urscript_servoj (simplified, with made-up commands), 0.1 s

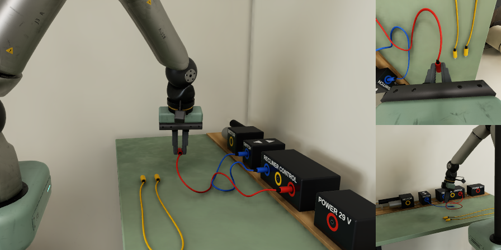R joints 17 30 40 118 -10 32 -57, 474 176 878, 3 26 -96, -99 14 0, 13. Torso joints 476. Camera 296 -704 1160, 22 95 -23, 98 -22 0
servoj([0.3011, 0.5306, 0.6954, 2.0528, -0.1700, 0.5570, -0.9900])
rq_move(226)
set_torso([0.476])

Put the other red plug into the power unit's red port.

servoj([0.3692, 0.5080, 0.6553, 2.0689, -0.1345, 0.5309, -0.9532])
rq_move(255)
